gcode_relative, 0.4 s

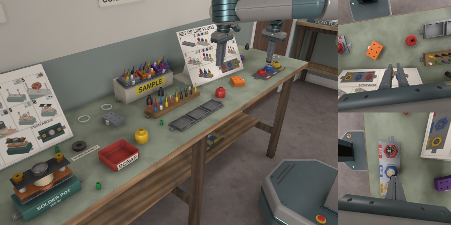R 497 -142 74, 1 0 -100, 99 -14 1, 1. L 590 237 127, 0 0 -100, 0 100 0, 16. Base. Camera -173 1404 651, 60 -62 -52, -72 -70 0

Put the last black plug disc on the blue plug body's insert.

T1 G91 G1 X-5.0 Y6.8 Z0.3 A0.2 B0.2 C3.3 S0.0
T2 G91 G1 X0.4 Y0.4 Z-0.3
